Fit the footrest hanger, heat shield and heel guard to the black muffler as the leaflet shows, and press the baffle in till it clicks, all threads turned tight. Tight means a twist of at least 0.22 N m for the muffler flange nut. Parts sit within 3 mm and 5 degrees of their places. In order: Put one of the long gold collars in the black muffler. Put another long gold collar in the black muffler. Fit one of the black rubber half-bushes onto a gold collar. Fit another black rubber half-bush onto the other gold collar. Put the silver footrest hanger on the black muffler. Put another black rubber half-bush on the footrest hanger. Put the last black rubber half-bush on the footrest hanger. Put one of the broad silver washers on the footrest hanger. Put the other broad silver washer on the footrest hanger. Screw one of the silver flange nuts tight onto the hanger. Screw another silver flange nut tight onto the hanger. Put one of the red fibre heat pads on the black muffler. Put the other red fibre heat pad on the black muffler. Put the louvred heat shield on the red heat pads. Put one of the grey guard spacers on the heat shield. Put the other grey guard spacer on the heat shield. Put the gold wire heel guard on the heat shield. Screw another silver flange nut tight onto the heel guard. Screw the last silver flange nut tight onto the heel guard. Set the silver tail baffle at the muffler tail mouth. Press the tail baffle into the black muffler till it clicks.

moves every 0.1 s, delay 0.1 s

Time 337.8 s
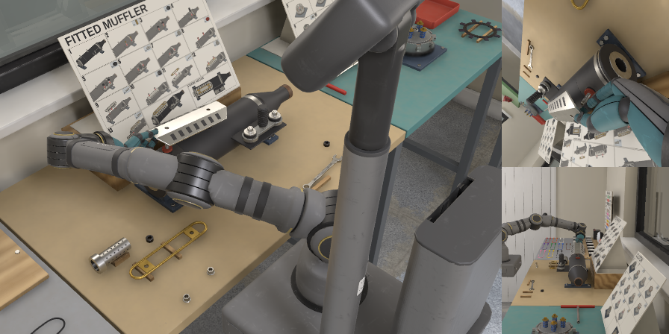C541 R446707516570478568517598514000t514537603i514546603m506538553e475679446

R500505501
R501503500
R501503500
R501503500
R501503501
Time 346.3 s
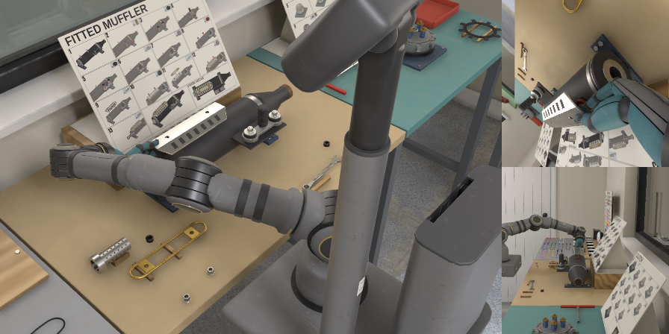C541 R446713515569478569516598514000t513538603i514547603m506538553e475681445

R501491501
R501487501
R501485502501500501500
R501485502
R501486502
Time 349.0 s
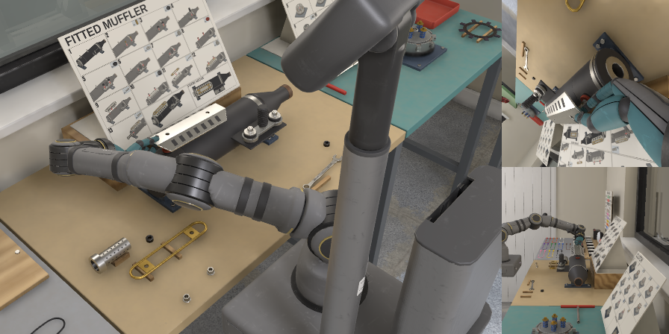C541 R447710515570479569515598515000t514538603i514547603m506538553e475678445

R501499502
R500501502
hold
R500501501
R501501500
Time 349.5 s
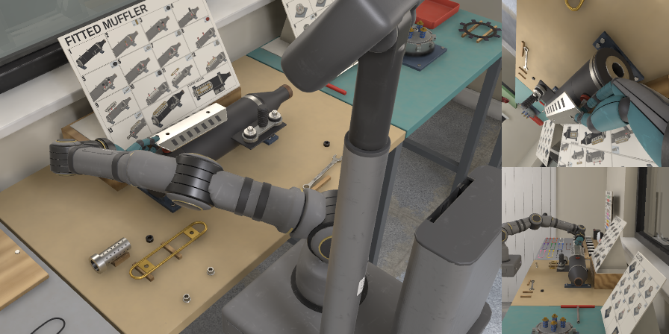C541 R447711515570479569515598515000t514538603i514547603m506538553e475679445

R502501500t506533476i506473483
R502500499
R502500499
R502500500
hold
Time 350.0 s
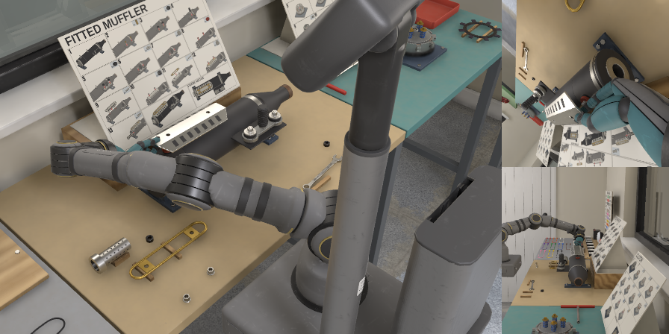C541 R447711515570478569515598515000t514538603i514547603m506538553e475678445

R500501501
R499501501
hold
R500500501
hold
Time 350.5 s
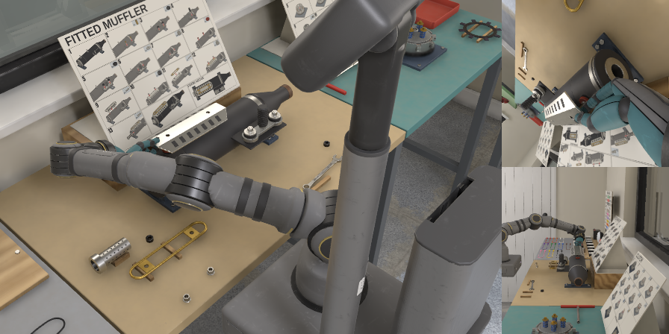C541 R447712515570479569515598515000t514538603i514547603m506538553e475679445

hold
R501499501
R501498501
R500499501
R499500501
R499502501
hold
R501501500
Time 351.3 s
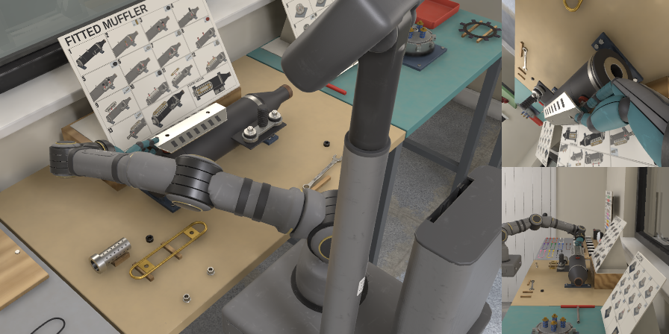C541 R446712515570479569515598515000t514538603i514547603m506538553e475680445

R502500499
hold
R502500499
hold
hold
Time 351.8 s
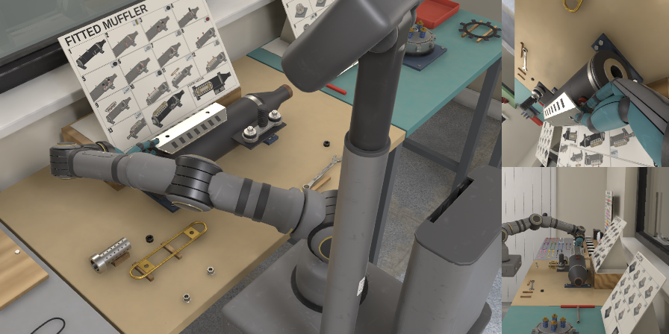C541 R447712514570478569515598515000t514538603i514547603m506538553e475679445

R500501501
hold
R500501502
hold
R501500501
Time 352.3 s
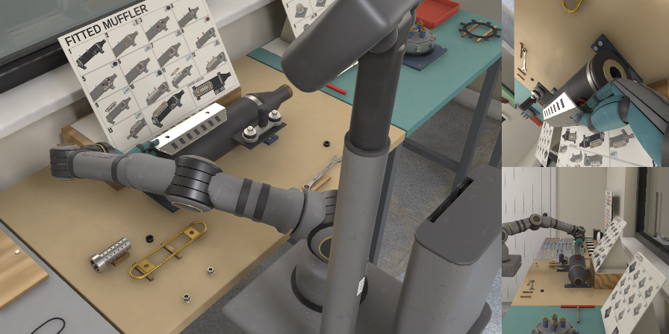C541 R446713514570479569515598515000t514538603i514547603m506538553e475680445

hold
hold
R501493502
R500486502500501500500
R500481503501502501500
R501482504
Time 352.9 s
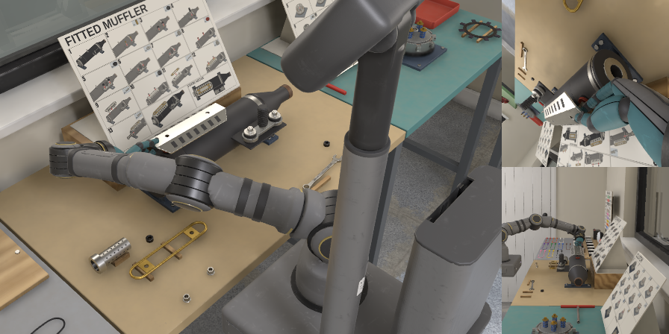C541 R446711515570479568515598515000t514538603i514547603m506538553e475679445

R501487504
R501493502
hold
hold
hold
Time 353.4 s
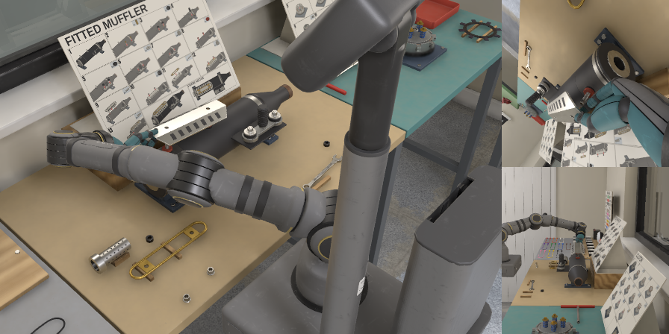C541 R446706516571479567515598515000t514538603i514547603m506538553e476678447

R500503501
R500506501
R500507501
R501505500
R501503500
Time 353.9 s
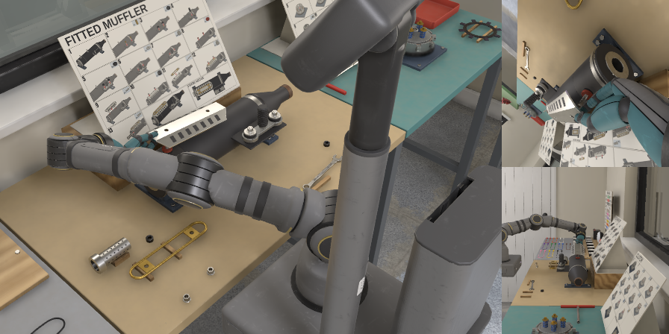C541 R446708516571479567515598515000t514538603i514547603m506538553e475680447

R501503500
R500503500
R500503500
R500502500
R501502500
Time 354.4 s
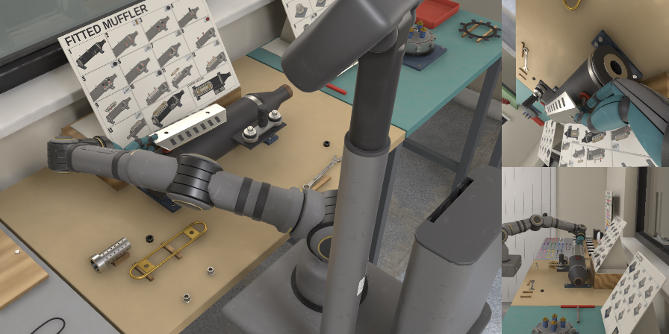C541 R446710515571479567515598515000t514538603i514547603m506538553e475680447

hold
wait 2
R501499502
R502498502
R501499503
R500500502
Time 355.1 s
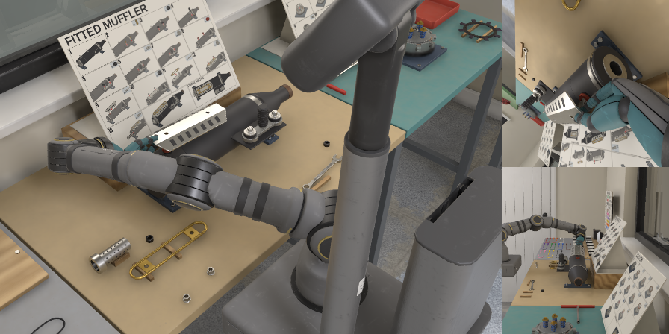C541 R446710515571479567515598515000t514538603i514547603m506538553e475681447

R500502501
hold
R501501500
R502500500
R502500499
